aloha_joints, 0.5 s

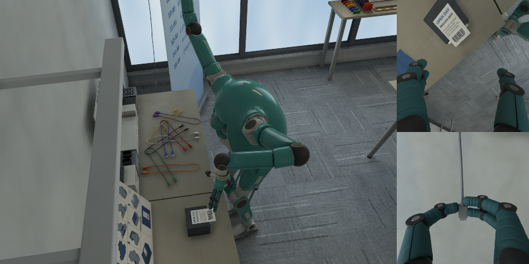R joints 10 127 119 35 60 -105 -114, 296 -636 1547, 98 -4 -20, 4 100 -1, 9, tips 0 -15 130, 12 8 130, -12 13 131. L joints 83 122 -60 126 -68 82 -122, 332 422 995, 1 1 -100, -86 -51 -1, 126, tips 0 75 145, 12 -74 147, -12 -74 147. Torso joints 431. Base. Camera 741 1295 2312, -25 -68 -69, -92 38 -5
[1.446, 2.127, -1.043, 2.199, -1.192, 1.431, -2.122, 1.00, 0.000, 0.075, 0.145, 0.012, -0.074, 0.147, -0.012, -0.074, 0.147, 0.167, 2.212, 2.085, 0.606, 1.042, -1.833, -1.987, 0.07, 0.000, -0.015, 0.130, 0.012, 0.008, 0.130, -0.012, 0.013, 0.131, 0.431, 0.000, 0.000, 0.000]

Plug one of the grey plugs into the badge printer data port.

[1.446, 2.127, -1.043, 2.198, -1.192, 1.431, -2.122, 1.00, 0.000, 0.075, 0.145, 0.012, -0.074, 0.147, -0.012, -0.074, 0.147, 0.167, 2.212, 2.085, 0.606, 1.042, -1.833, -1.987, 0.00, 0.000, -0.003, 0.123, 0.012, 0.000, 0.126, -0.012, 0.002, 0.126, 0.431, 0.000, 0.000, 0.000]
